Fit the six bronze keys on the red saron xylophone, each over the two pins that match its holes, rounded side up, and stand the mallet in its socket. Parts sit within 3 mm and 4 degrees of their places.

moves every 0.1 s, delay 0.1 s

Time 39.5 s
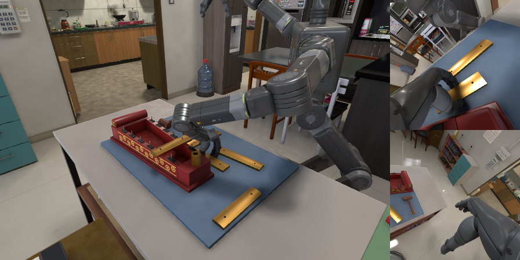C529 R523514544500600500404500527096t515488623i521606624m504606625r487607622l472604602e579497603 L512627425500600500429500429033t515477624i524429625m506429624r490460562l479461556e559551388

L502480502t505457481r500500497l500500498
L501463501m500520492r500500497l500500498
L501447501t504459482m500519492l500500498e509485493
L500441501500497500500t504460483i498522493r500499497l500499498e507484494
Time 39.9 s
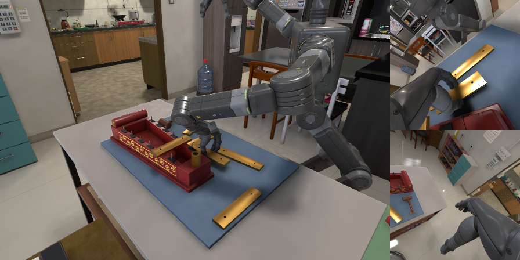C529 R522514543500600500404500527096t515488623i521606624m504606625r487607622l472604602e579497603 L512616425500600500429500429033t515477624i523429625m506429625r490460559l479460553e561548386

L499448501500492500500t504461485i499521494m500518493l500499498e508487494
L495461502500487500500t503463486i499520494
L491472502500483500500t503464486m500517493r499499499l500499499
L487479503500480500500t503466488i497518495m499516494
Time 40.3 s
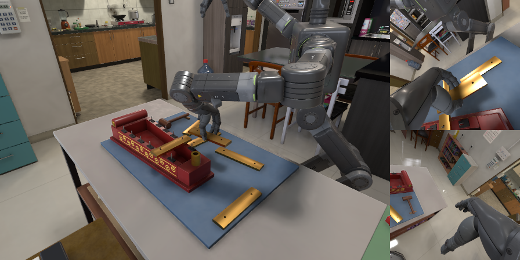C529 R523514544500600500404500527096t515488623i521606624m504606625r487607622l472604602e579497603 L510600425500600500441500419033t515477624i524429625m507429625r490459557l478459551e564544384

L484484503500479500500t503467488r500498499
L482488503500479500500t503468489i498517495
L480491504500480501500m499515494
L480494504500480501500t503466488i498518495m499516494
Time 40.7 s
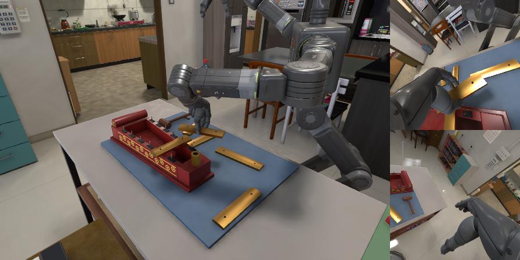C529 R523514544500600500404500527096t515488623i521606624m504606625r487607622l472604602e579497603 L502596426501600500467500406033t515477624i524429625m506429625r490457556l478458551e564544385

L479496504500479501500t503465487
L479497503500479500500i498519494m500517493
L480497504500480500500t504464486i498520494
L480497504500480501500t504463486m500518493
